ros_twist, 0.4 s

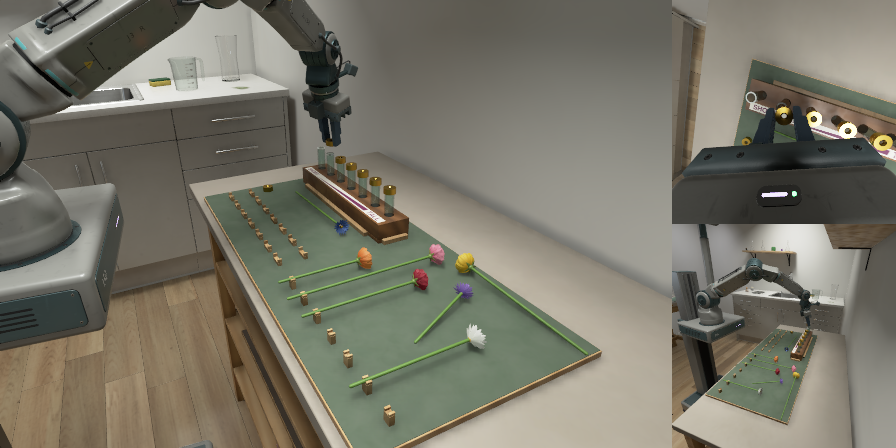R 649 359 971, 18 24 -95, 49 -87 -13, 25. Base. Camera 311 -679 1273, 28 85 -44, 95 -33 -2

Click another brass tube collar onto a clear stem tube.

twist: {linear: {x: 0.004, y: 0.016, z: -0.016}, angular: {x: 0.01, y: 0.00, z: 0.01}}
gripper: {position: 0.001}
cmd_vel: {linear: {x: 0.000, y: 0.000}, angular: {z: 0.000}}
